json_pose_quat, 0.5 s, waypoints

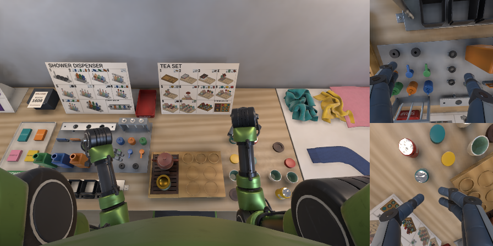R 447 -236 959, 0 0 -100, -87 50 0, 28, tips 0 -23 146, 12 22 147, -12 22 147. L 342 371 917, 0 -1 -100, 17 99 -1, 126, tips 0 75 145, 12 -74 146, -12 -74 146. Base. Head 0 62. Camera 96 0 1694, 47 0 -88, 0 -100 0
{"right": {"position": [0.447, -0.236, 0.959], "rotation": [0.000, 0.502, -0.865, -0.003], "gripper": 0.028, "thumb": [0.000, -0.023, 0.146], "index": [0.012, 0.022, 0.147], "middle": [-0.012, 0.022, 0.147]}, "left": {"position": [0.342, 0.371, 0.917], "rotation": [0.000, -0.084, -0.996, 0.003], "gripper": 0.126, "thumb": [0.000, 0.075, 0.145], "index": [0.012, -0.074, 0.146], "middle": [-0.012, -0.074, 0.146]}, "base": [0.000, 0.000, 0.000], "head": [-0.001, 1.082]}

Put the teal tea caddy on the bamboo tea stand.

{"right": {"position": [0.461, -0.273, 0.904], "rotation": [0.000, 0.474, -0.880, 0.003], "thumb": [0.000, -0.023, 0.145]}, "left": {"thumb": [0.000, 0.076, 0.145], "index": [0.012, -0.074, 0.147], "middle": [-0.012, -0.074, 0.147]}, "head": [-0.002, 1.081]}
